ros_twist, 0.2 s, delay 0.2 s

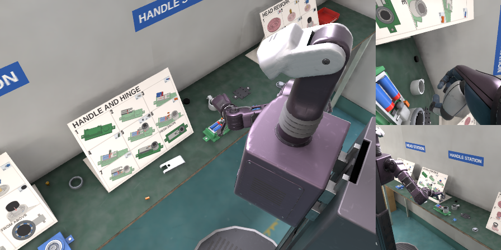R 372 -381 106, 11 -62 -78, 92 -23 31, 6, tips 14 26 91, 15 53 92, 5 37 62, -8 34 56, -18 33 50. Base. Camera 23 395 1025, 35 -52 -78, -84 -55 0

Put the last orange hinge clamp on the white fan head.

twist: {linear: {x: -0.002, y: -0.001, z: 0.000}, angular: {x: 0.00, y: 0.00, z: 0.00}}
gripper: {position: 0.006}
thumb: {thumb_x: 0.000, thumb_y: 0.000, thumb_z: 0.000}
index: {index_x: 0.000, index_y: 0.000, index_z: 0.000}
middle: {middle_x: 0.000, middle_y: 0.000, middle_z: 0.000}
ring: {ring_x: 0.000, ring_y: 0.000, ring_z: 0.000}
little: {little_x: 0.000, little_y: 0.000, little_z: 0.000}
cmd_vel: {linear: {x: 0.020, y: 0.065}, angular: {z: -0.04}}
